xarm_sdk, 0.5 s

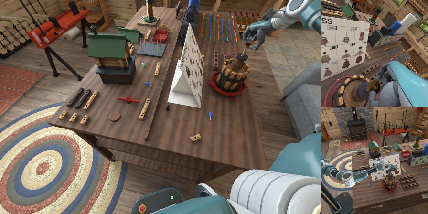R 569 -588 280, -1 1 -100, 100 -5 -1, 13, tips 17 27 106, 17 66 108, 6 45 64, -10 42 57, -22 41 52. Base. Camera 123 -28 630, 55 -17 -82, -29 -96 0
arm.set_servo_cartesian([568.8, -587.7, 279.9, -179.5, -0.5, 87.3])
arm.set_gripper_position(119)
arm.move_thumb(17.4, 26.6, 106.3)
arm.move_index(17.4, 65.5, 108.0)
arm.move_middle(6.1, 44.6, 64.4)
arm.move_ring(-10.4, 42.4, 57.3)
arm.move_little(-21.6, 41.2, 52.2)
base.move(0.0, 0.0, 0.0)

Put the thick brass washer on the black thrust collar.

arm.set_servo_cartesian([576.4, -594.5, 264.0, -179.9, -0.1, 86.8])
arm.set_gripper_position(0)
arm.move_thumb(17.7, 28.1, 104.8)
arm.move_index(18.2, 61.1, 106.3)
arm.move_middle(6.1, 44.6, 64.3)
arm.move_ring(-10.2, 41.8, 57.4)
arm.move_little(-21.0, 40.4, 52.7)
base.move(0.1, 0.1, 0.0)
